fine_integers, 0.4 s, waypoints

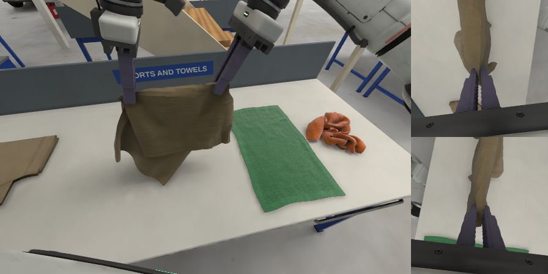R 513 37 1138, -16 42 -89, 94 35 -1, 11. L 443 234 1138, -9 23 -97, -94 -35 1, 6. Base. Head 9 49. Camera 147 12 1367, 65 10 -75, 15 -99 0
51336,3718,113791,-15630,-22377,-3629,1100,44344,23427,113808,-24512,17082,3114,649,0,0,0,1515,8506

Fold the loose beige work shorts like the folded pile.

51332,3707,113880,-15633,-22376,-3622,583,44337,23420,113959,-24495,17084,3142,537,1,1,-2,1509,8506
